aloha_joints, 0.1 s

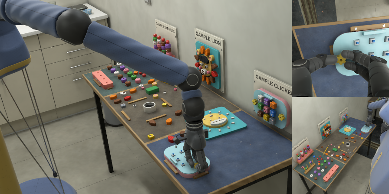R joints 82 96 -122 58 -55 20 -2, 260 -1112 830, -1 1 -100, 48 88 0, 12, tips 0 -18 158, 15 11 161, -15 21 160. Torso joints 816. Base. Camera -620 -1880 1735, 59 67 -45, 71 -70 -11
[1.435, 1.669, -2.133, 1.012, -0.964, 0.357, -0.042, 0.08, 0.000, -0.018, 0.158, 0.015, 0.011, 0.161, -0.015, 0.021, 0.160, 0.816, 0.000, 0.000, 0.000]

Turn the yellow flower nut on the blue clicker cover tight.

[1.439, 1.669, -2.139, 1.012, -0.959, 0.352, 0.369, 0.00, 0.000, -0.011, 0.154, 0.015, 0.003, 0.156, -0.015, 0.011, 0.156, 0.816, 0.000, 0.000, 0.000]
